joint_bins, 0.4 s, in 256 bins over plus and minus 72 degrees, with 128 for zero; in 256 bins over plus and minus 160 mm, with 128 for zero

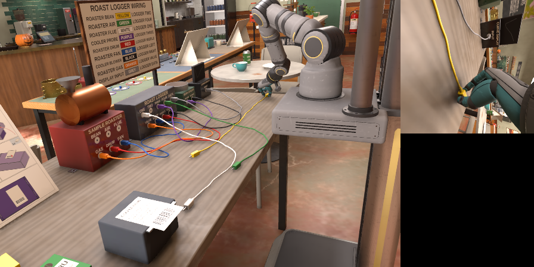R joints 26 61 -38 105 -38 -42 4, 352 -435 13, -5 -57 -82, 100 -8 0, 4, tips 12 26 105, 13 50 107, 5 36 63. Torso joints 583. Base. Camera -44 1071 448, 43 -82 -37, -90 -43 -8

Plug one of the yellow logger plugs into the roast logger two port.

126 114 125 134 117 132 133 0 129 132 127 128 125 127 128 128 125 128 128 128 128
